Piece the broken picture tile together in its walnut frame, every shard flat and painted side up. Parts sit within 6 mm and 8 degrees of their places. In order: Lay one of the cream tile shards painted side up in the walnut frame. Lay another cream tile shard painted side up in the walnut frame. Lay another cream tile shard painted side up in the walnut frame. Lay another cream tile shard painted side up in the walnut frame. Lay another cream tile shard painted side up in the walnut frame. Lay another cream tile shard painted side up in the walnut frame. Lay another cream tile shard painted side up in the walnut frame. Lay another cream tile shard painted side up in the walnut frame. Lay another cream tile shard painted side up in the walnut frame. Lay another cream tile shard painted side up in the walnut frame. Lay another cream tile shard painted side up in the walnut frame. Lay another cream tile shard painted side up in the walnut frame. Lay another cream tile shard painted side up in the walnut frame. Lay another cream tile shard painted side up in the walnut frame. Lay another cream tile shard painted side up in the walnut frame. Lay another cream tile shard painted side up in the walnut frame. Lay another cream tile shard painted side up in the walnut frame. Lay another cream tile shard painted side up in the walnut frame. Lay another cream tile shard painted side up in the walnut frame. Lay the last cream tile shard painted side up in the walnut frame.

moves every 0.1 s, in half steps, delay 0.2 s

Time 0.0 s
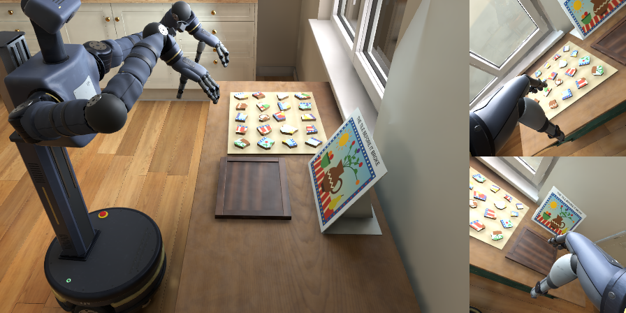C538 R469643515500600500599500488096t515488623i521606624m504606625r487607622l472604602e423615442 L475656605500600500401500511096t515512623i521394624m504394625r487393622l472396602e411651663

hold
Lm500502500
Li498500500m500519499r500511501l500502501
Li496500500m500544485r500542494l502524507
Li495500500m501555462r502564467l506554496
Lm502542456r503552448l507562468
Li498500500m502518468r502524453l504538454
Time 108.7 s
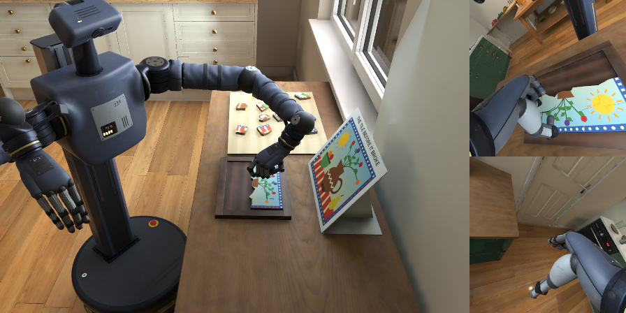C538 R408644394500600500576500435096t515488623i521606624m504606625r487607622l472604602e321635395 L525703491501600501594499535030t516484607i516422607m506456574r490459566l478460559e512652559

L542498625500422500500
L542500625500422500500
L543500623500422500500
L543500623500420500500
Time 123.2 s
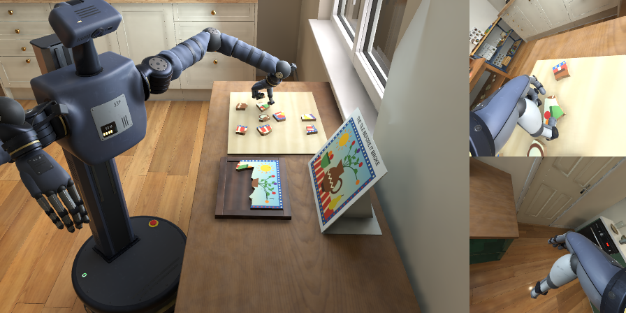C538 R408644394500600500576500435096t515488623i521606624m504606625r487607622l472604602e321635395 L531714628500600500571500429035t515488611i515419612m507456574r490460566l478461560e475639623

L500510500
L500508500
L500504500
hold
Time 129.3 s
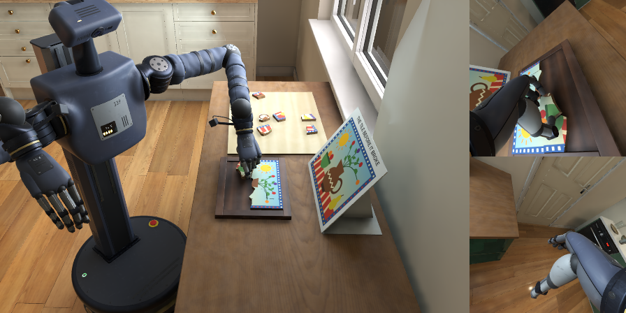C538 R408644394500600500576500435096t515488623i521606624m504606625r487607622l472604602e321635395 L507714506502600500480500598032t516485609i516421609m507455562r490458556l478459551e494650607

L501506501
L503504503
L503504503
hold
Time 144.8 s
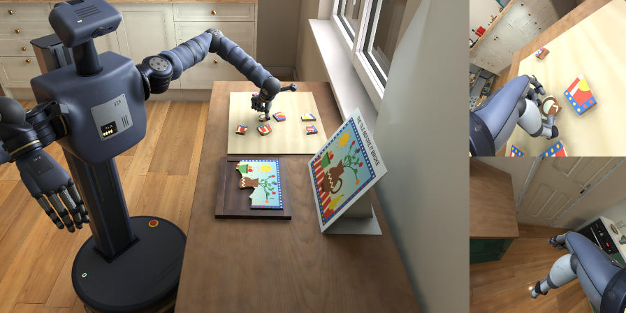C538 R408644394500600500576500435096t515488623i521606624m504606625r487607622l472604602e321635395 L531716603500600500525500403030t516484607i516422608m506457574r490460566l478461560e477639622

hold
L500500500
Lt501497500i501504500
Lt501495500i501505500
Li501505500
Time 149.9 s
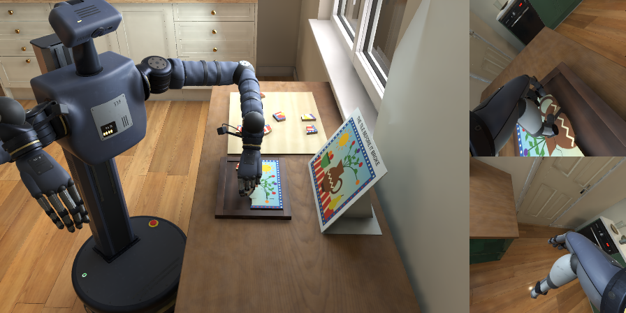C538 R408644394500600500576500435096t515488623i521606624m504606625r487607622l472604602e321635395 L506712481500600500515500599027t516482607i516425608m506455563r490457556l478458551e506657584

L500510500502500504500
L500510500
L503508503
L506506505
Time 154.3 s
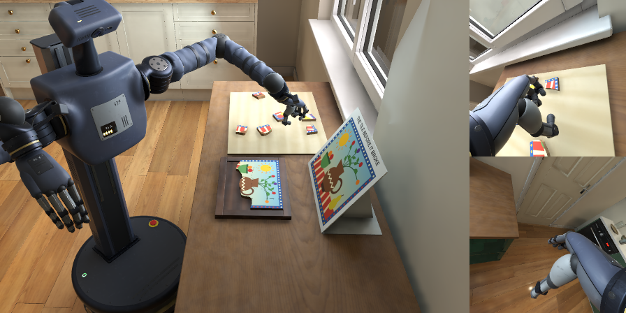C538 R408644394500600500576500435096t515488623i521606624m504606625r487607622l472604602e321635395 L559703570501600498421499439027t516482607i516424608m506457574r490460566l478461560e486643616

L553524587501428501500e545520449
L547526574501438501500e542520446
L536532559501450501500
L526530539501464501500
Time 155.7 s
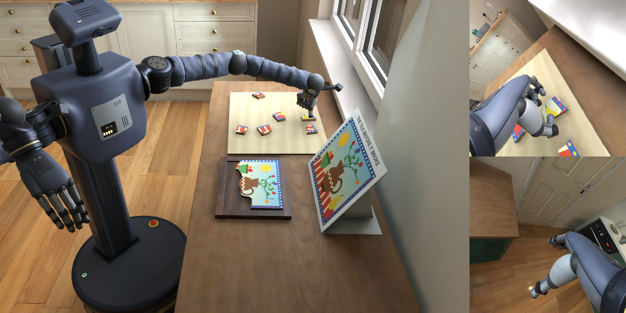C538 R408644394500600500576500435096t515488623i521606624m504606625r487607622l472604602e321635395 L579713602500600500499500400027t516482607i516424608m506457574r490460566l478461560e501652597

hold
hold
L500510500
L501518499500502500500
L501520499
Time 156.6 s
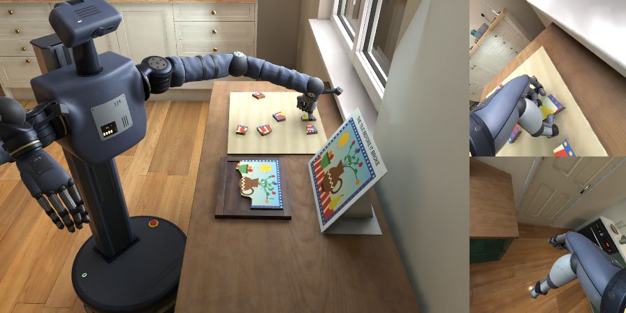C538 R408644394500600500576500435096t515488623i521606624m504606625r487607622l472604602e321635395 L579717602500600500498500400027t516482607i516424608m506457574r490460566l478461560e501653596

hold
Lt501496500i501505500
Lt501495500
Li501505500
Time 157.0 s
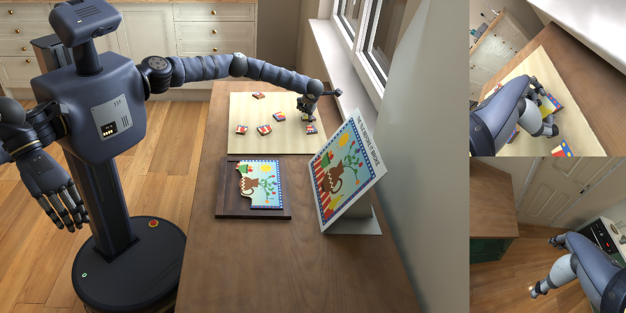C538 R408644394500600500576500435096t515488623i521606624m504606625r487607622l472604602e321635395 L579718602500600500498500400027t516482607i516424608m506457574r490460566l478461560e501654596

Lt500501499i500501499
Lt499499499i500503499l501500499
Lt499497498i500504498m500500497r500499498l501500498
Lt500496499r500500497l501500497
Lt500495499i501505499m500500497
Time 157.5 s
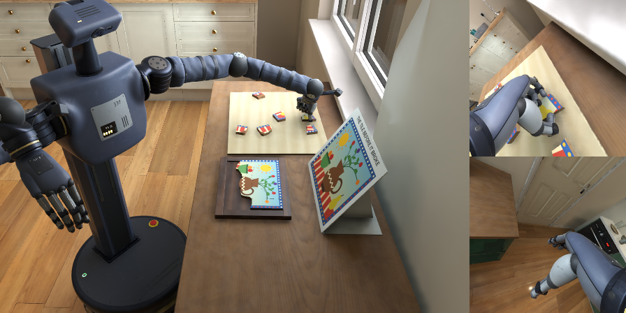C538 R408644394500600500576500435096t515488623i521606624m504606625r487607622l472604602e321635395 L579718602500600500498500400023t517481607i517428608m506457574r490460566l479461560e501654596

Lt500494498i501507498m500500497r500500497l501500497
Li501508498m500500497r500500497
Lt500493498m500500497l500500498
Lm500500497r500500497l500500498
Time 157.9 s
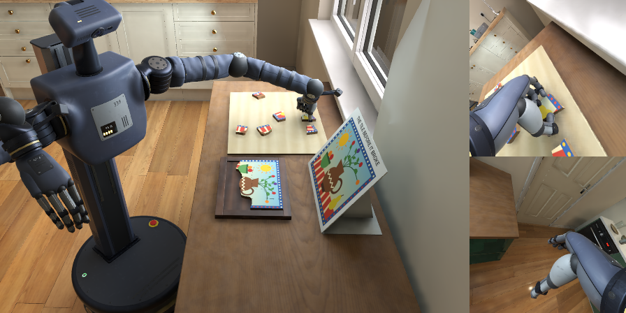C538 R408644394500600500576500435096t515488623i521606624m504606625r487607622l472604602e321635395 L579718602500600500498500400023t517480607i517428608m506457570r490460563l479461556e501654596

hold
L499500501m500500497r500499497l500499498
hold
hold
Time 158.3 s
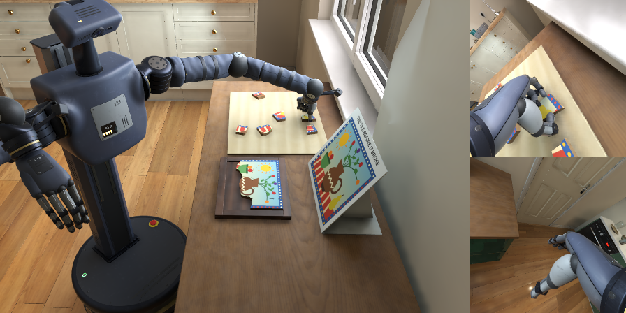C538 R408644394500600500576500435096t515488623i521606624m504606625r487607622l472604602e321635395 L579718602500600500498500400023t517480607i517428608m506457566r490460559l479461554e501653596

Lm500499498r500499499l500499499
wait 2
L499496501m500499499r499499499l500499499
L499490501
L500480500
L500472497
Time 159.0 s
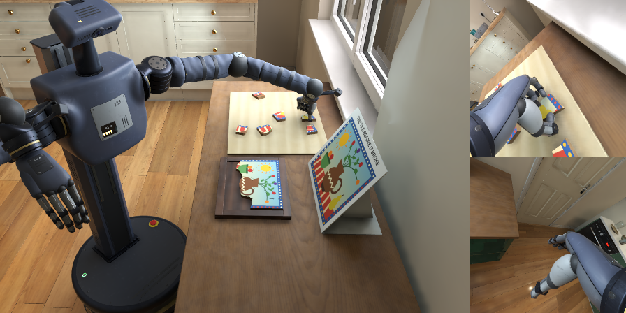C538 R408644394500600500576500435096t515488623i521606624m504606625r487607622l472604602e321635395 L579718602500600500498500400023t517480607i517428608m506455563r490458557l478459552e501653596

L493466486500506500500
L484462473500512500500
L474462453500520500500
L463468436499526501500
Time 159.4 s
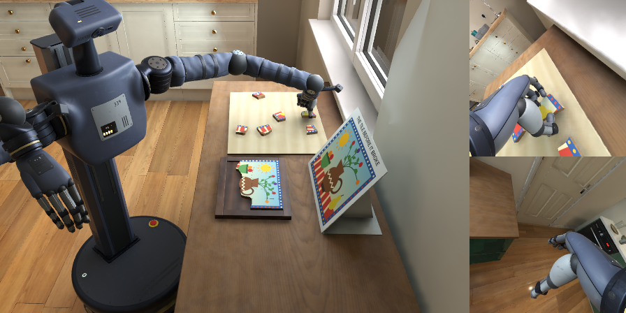C538 R409644394500600500576500435096t515488623i521606624m504606625r487607622l472604602e321635395 L578712601500600500496500400023t517480607i517428608m506455562r490458556l478458551e500652598

L452476415499534501500
L444482400500540500500
L438490389500546500500
L436496382499548501500
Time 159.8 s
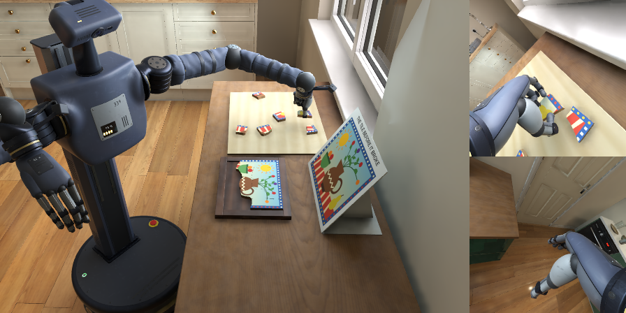C538 R408644394500600500576500435096t515488623i521606624m504606625r487607622l472604602e321635395 L571705587500600500477500403023t517480607i517428608m506455562r490458556l478458551e496648604

L436500382499550501500
L435502381499550501500
L435500381499548501500e518502476
L435500381499548501500
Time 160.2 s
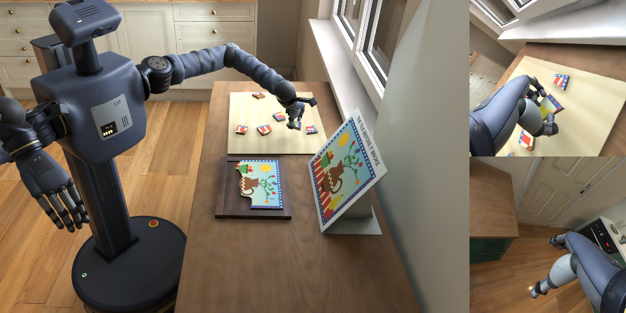C538 R408644394500600500576500435096t515488623i521606624m504606625r487607622l472604602e321635395 L557704563501600500445501417023t517480607i517428608m506455562r490458556l478458551e495648606

L436500379499550501500
L435500381500550503500
L435498381499548501500
L436500382500548500500e532514440
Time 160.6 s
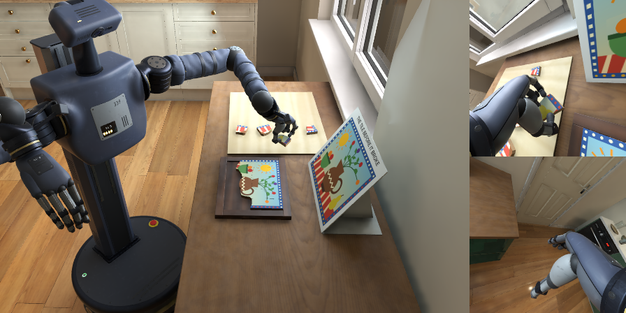C538 R408644394500600500576500435096t515488623i521606624m504606625r487607622l472604602e321635395 L543704537500600500418500442023t517480607i517428608m506455562r490458556l478458551e499650600

L436500382500550500500e531512429
L435500381499550501500e528516423
L435504381499548501500e526514416
L435508384499548501500
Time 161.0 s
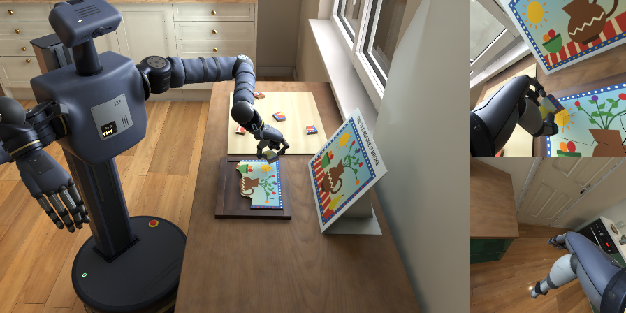C538 R408644394500600500576500435096t515488623i521606624m504606625r487607622l472604602e321635395 L529704511500600501403500476023t517480607i517428608m506455562r490458556l478458551e506653586

L439512390499546499500
L444516400499542499500
L452520415499536501500
L462520431499528501500
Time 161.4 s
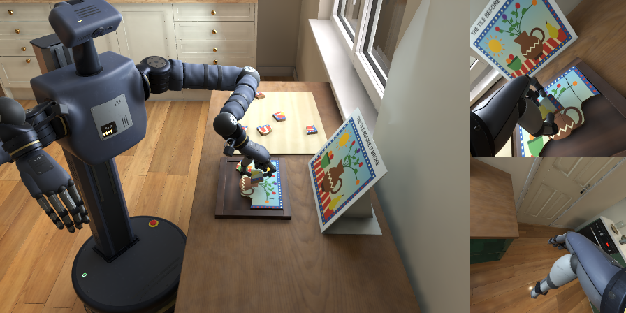C538 R408644394500600500576500435096t515488623i521606624m504606625r487607622l472604602e321635395 L515706486500600500401500511023t517480607i517428608m506455562r490458556l478458551e511657567

L473522452500520500500e501508463
L482520468499514499500
L492510485
L497504497499502501500
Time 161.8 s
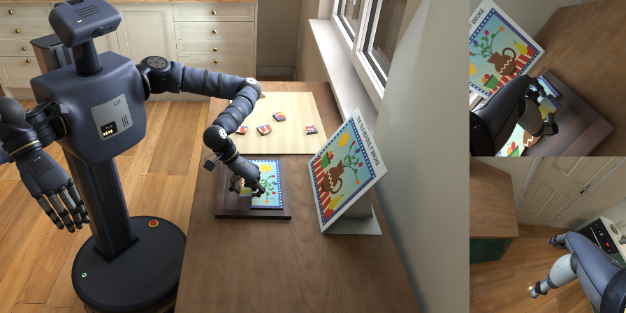C538 R408644394500600500576500435096t515488623i521606624m504606625r487607622l472604602e321635395 L507710471500600501406500533023t517480607i517428608m506455562r490458556l478458551e511661555

hold
hold
hold
hold
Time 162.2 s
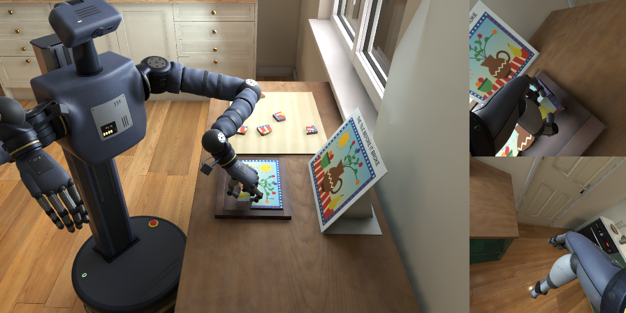C538 R408644394500600500576500435096t515488623i521606624m504606625r487607622l472604602e321635395 L506712469500600500407500536023t517480607i517428608m506455562r490458556l478458551e511661554

L500502500
L500506500496500502500
L500508500495500503500
L500510500496500502500
L500510500
L501508501
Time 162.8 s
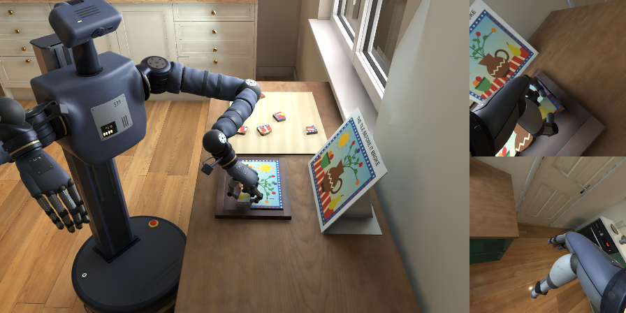C538 R408644394500600500576500435096t515488623i521606624m504606625r487607622l472604602e321635395 L506713468499600498407499536023t517480607i517428608m506455562r490458556l478458551e511662555

L501506501
L501508501
L501508501
L501506501
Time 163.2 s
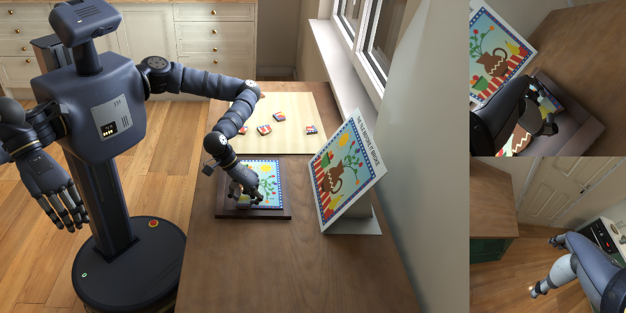C538 R408644394500600500576500435096t515488623i521606624m504606625r487607622l472604602e321635395 L506715468498600497407500536023t517480607i517428608m506455562r490458556l478458551e510663556

L503504500
hold
L500500500
hold
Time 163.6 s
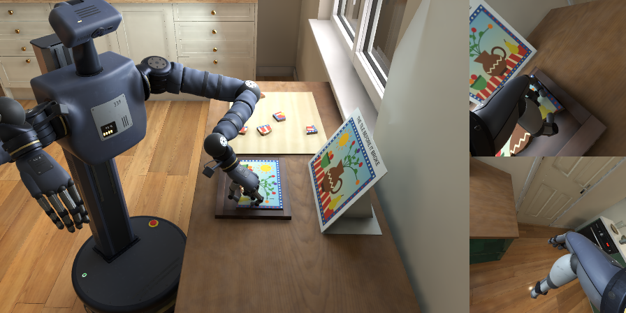C538 R408644394500600500576500435096t515488623i521606624m504606625r487607622l472604602e321635395 L506716469498600497407500536023t517480607i517428608m506455562r490458556l478458551e510664556

hold
Lt501496499i501505499r500499500
Lt500499500i500501500r500499500
Lt500501500i500499500r500501500
Lt499502500i499497500r500501500
hold
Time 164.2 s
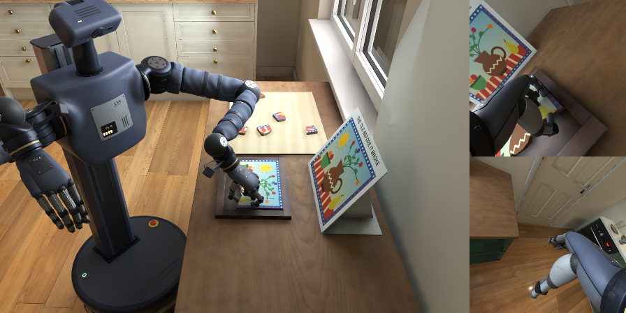C538 R408644394500600500576500435096t515488623i521606624m504606625r487607622l472604602e321635395 L506716469498600497407500536024t517480607i517428608m506455562r490457556l478458551e510664556

Lt500501500i500498500m500501504r500500503l500501503
Lm500502507r500501504
Lt500499499i500500499m500502507l501503504
Lm500500505l501502503
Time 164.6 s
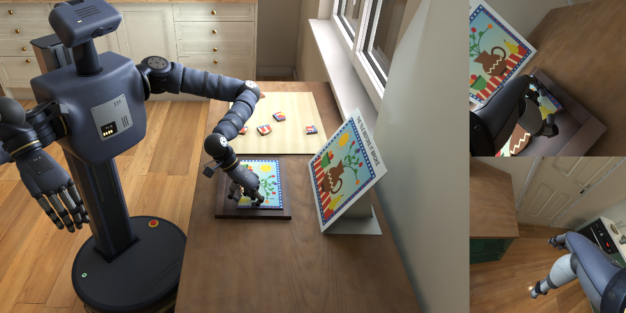C538 R408644394500600500576500435096t515488623i521606624m504606625r487607622l472604602e321635395 L506716469498600497407500536027t516482607i516425608m506455563r490458557l478459551e510664556

Lm500500504r500500502l501501503
Lm500500503r500500502
L500496500m500500503r500500502
L500480500r500500502l500500502
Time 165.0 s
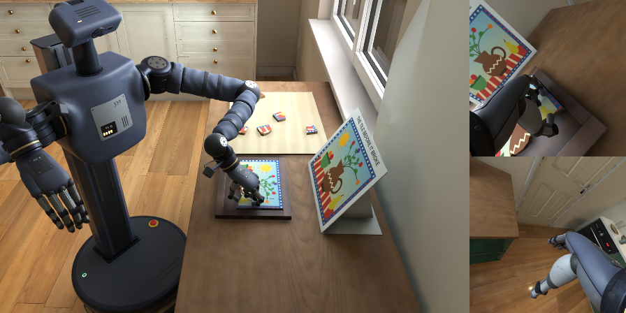C538 R408644394500600500576500435096t515488623i521606624m504606625r487607622l472604602e321635395 L506716469498600497407500536025t516481606i516425607m506457571r490459561l479461556e510664556

L502464504500498500500r500500502
L504460517500492500500m500500501r500500502
L508462534500486500500t499504502i499496501r500500502l501500501
L516464554500476500500e502476531
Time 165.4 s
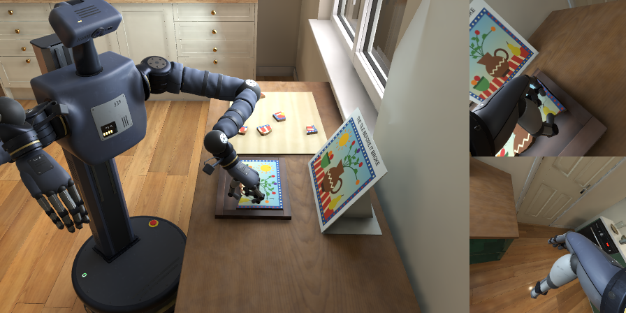C538 R408644394500600500576500435096t515488623i521606624m504606625r487607622l472604602e321635395 L507712469498600497407500535025t516481606i516425607m506457574r490459564l478461558e511662556

L523470574501466501500
L533478593503456500500
L542484607503448500500
L547492616501444501500
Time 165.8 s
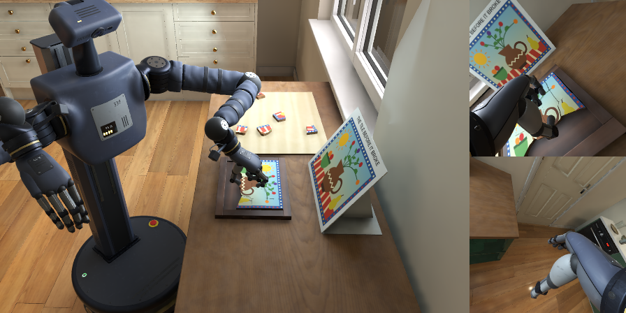C538 R408644394500600500576500435096t515488623i521606624m504606625r487607622l472604602e321635395 L510705480499600496402499519030t516485608i516422608m506457574r490459565l479461559e511658563

L551498620501442501500e481484579
L555500618503440500500e479480575
L561500615503440500500e476484569
L566502612503440500500e475486561
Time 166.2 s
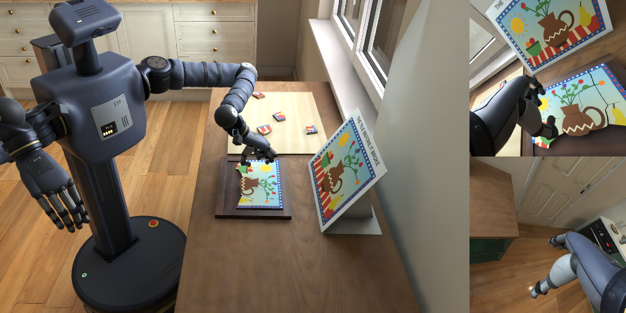C538 R408644394500600500576500435096t515488623i521606624m504606625r487607622l472604602e321635395 L519703504500600497402499478031t515485608i516421608m506457574r490459565l479461559e508656580

L569502612503440500500e476486551
L572500609503440500500e478488542
L574500606501440501500e483486531
L580500603501440501500
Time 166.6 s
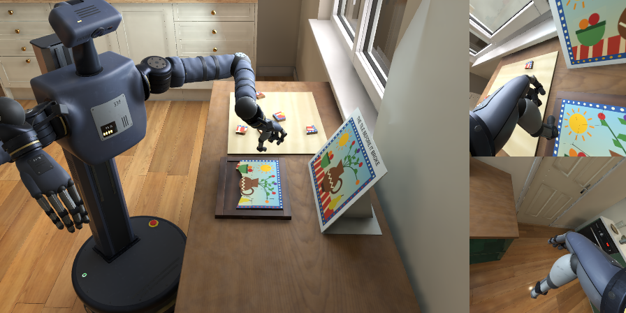C538 R408644394500600500576500435096t515488623i521606624m504606625r487607622l472604602e321635395 L533703529501600498422499438031t515485608i516421608m506457574r490459565l479461559e503652593

L585500600501440499500
L587506598503440500500
L586512592501442501500
L586518584500446500500
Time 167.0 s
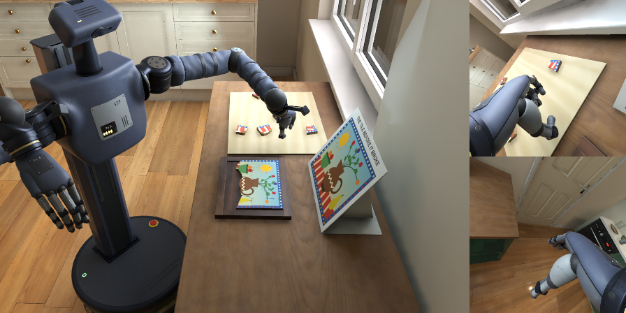C538 R408644394500600500576500435096t515488623i521606624m504606625r487607622l472604602e321635395 L551703551500600499457499410031t515485608i516421608m506457574r490459565l479461559e500650598

L580522573501452499500
L569526558501460499500
L555528543501468499500
L539528532501478499500
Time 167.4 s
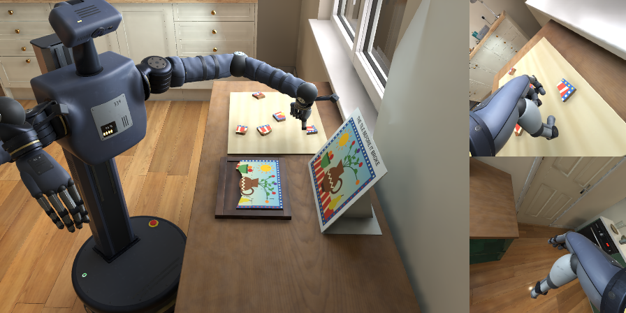C538 R408643394500600500576500435096t515488623i521606624m504606625r487607622l472604602e321635395 L569707570499600499497499400031t515485608i516421608m506457574r490459565l479461559e503652592

L524524518501488499500
L510514506
L504504498501500499500
hold
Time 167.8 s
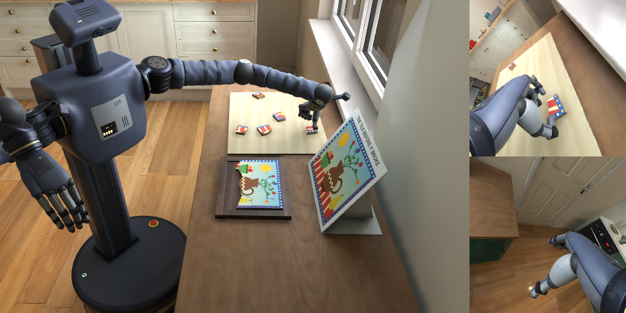C538 R408644394500600500576500435096t515488623i521606624m504606625r487607622l472604602e321635395 L577712578499600499515499401031t515485608i516421608m506457574r490459565l479461559e507656582

hold
hold
L500510500
L501518499
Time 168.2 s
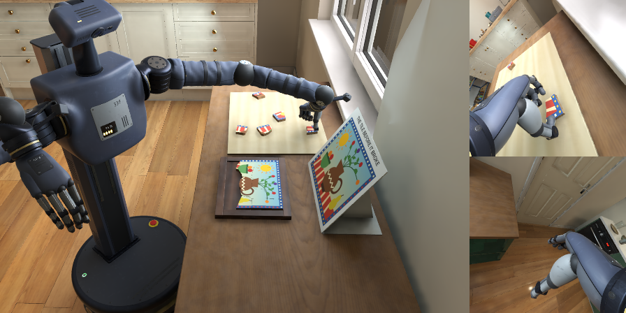C538 R408644394500600500576500435096t515488623i521606624m504606625r487607622l472604602e321635395 L578713578500600500515500401031t515485608i516421608m506457574r490459565l479461559e507656582

L501520499
L501518499
L500514500
L500508500
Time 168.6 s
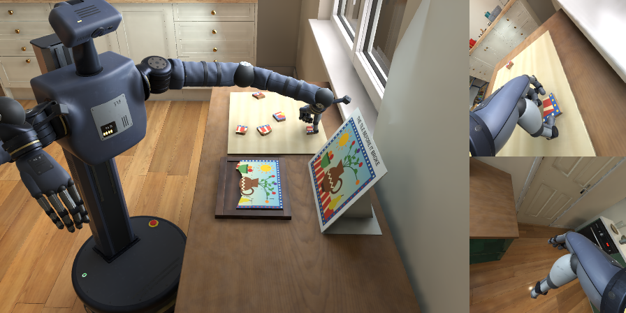C538 R408644394500600500576500435096t515488623i521606624m504606625r487607622l472604602e321635395 L578716578500600500515500401031t515485608i516421608m506457574r490459565l479461559e507657581

hold
hold
Lt501497498i501504499
Lt501496498
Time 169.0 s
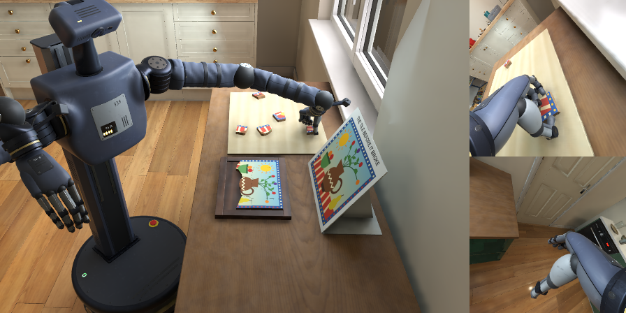C538 R408644394500600500576500435096t515488623i521606624m504606625r487607622l472604602e321635395 L578718578500600500515500401031t515485608i516421608m506457574r490459565l479461559e507658580

Li501504499
Lt500495500i500505500
Lt500498499i500502499
Lt500495499i500505499m500500497r500500498l500499498
Lt500493498i501507497r500500497l500500497
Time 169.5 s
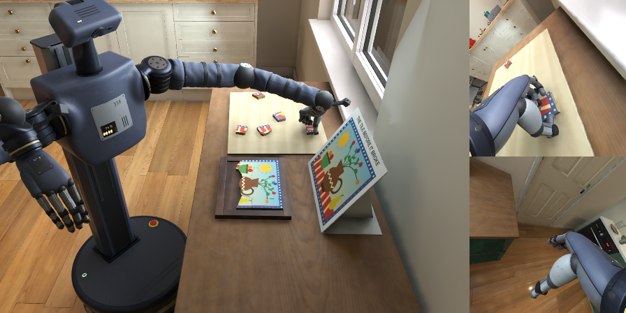C538 R408644394500600500576500435096t515488623i521606624m504606625r487607622l472604602e321635395 L578718578500600500515500401027t516482607i516424608m506457574r490459565l479461559e507658580

Li501507498m500500497
Lm500500497r500500497l501500498
Li501508498m500500497r500500497l501499498
Lm500500497l501499498
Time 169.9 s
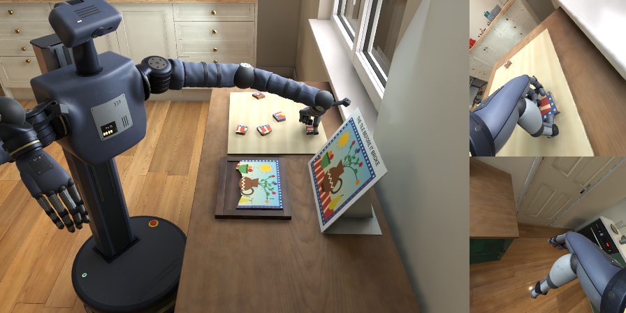C538 R408644394500600500576500435096t515488623i521606624m504606625r487607622l472604602e321635395 L578718578500600500515500401027t516482607i516424608m506457571r490459563l479461557e507658580

Lm500500497r500500497l500500498
L500494500m500500497l500500498
L500488500
L500480500m500500497r500499498l500499498
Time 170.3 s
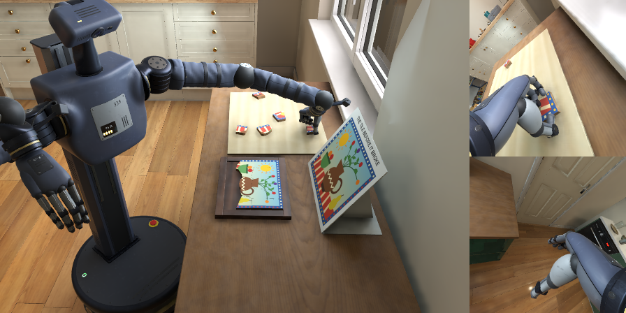C538 R408644394500600500576500435096t515488623i521606624m504606625r487607622l472604602e321635395 L578718578500600500515500401027t516482607i516424608m506457568r490459560l479460554e507658580

L499472499e498482509
L491466495500508500500
L482464490500520500500m500499499r500499499l500499499
L470466479500534500500
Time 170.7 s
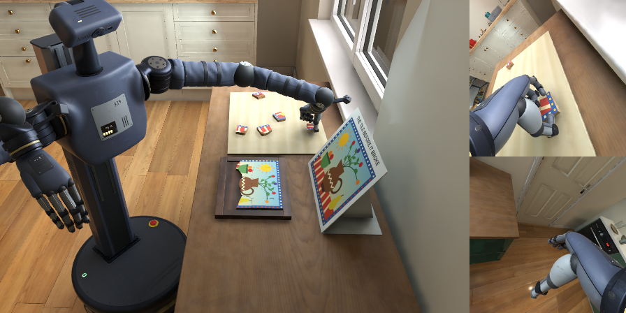C538 R408644394500600500576500435096t515488623i521606624m504606625r487607622l472604602e321635395 L578714578500600500515500401027t516482607i516424608m506456564r490459557l479459552e507656581

L459468471500548500500
L447474464500562500500m500499499r499499499
L436480457499572501500
L430490452499580501500
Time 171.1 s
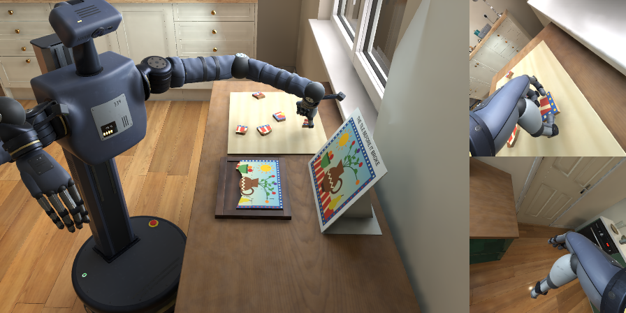C538 R408644394500600500576500435096t515488623i521606624m504606625r487607622l472604602e321635395 L572707574500600500491500400027t516482607i516424608m506456563r490458557l478459551e503652593

L427496449499586501500
L426500448499588501500
L425500449499588501500
L424500447499586501500
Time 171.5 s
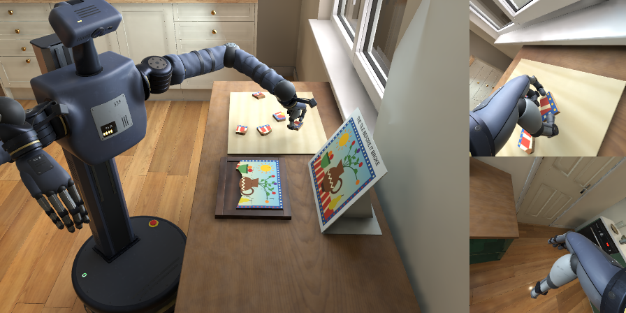C538 R408644394500600500576500435096t515488623i521606624m504606625r487607622l472604602e321635395 L558704563500600500437500422027t516482607i516424608m506455562r490457556l478458551e493647608

L424500447499586501500
L426500448499588501500
L427500449499588501500e454480534
L426500448499588501500e458486529
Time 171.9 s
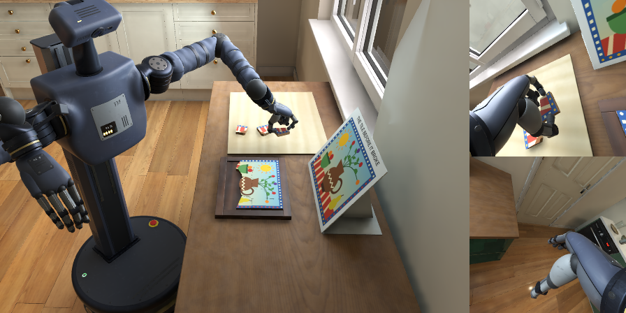C538 R408644394500600500576500435096t515488623i521606624m504606625r487607622l472604602e321635395 L542704552500600500403500475027t516482607i516424608m506455562r490457556l478458551e483641618

L427500446499588501500
L429500448499588501500
L427500449497588500500
L427502446497588500500
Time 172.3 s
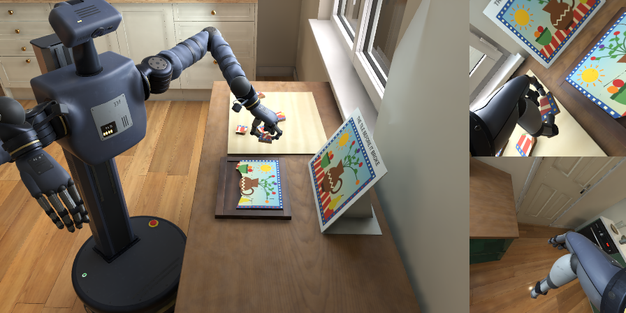C538 R408643394500600500576500435096t515488623i521606624m504606625r487607622l472604602e321635395 L525704541500600501408499540027t516482607i516424608m506455562r490457556l478458551e474638624

L429508448499586501500
L433512449499582501500
L439516454497576500500
L449520461497564500500
